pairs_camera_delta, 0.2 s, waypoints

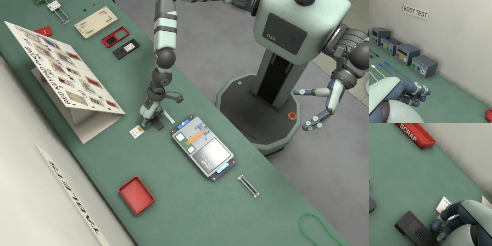R -113 -9 1169, 16 46 88, -75 63 -19, 18, tips 14 18 90, 14 61 91, 5 36 61, -9 34 54. L 316 -37 827, -86 26 44, -14 -95 29, 81, tips 13 10 103, 18 -89 104, 3 -89 105, -11 -90 102. Base. Camera 1911, -2 -39 -92

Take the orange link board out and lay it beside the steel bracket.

R: position x=+0 y=-6 z=-15 rotation rx=-0.4 ry=-1.0 rz=-1.7 grip=+1 thumb thumb_x=+0 thumb_y=+0 thumb_z=+0 index index_x=+0 index_y=+0 index_z=+0 middle middle_x=+0 middle_y=+0 middle_z=+1 ring ring_x=+0 ring_y=+0 ring_z=+1 | base forward=+0 left=+0 turn_left=+0.0
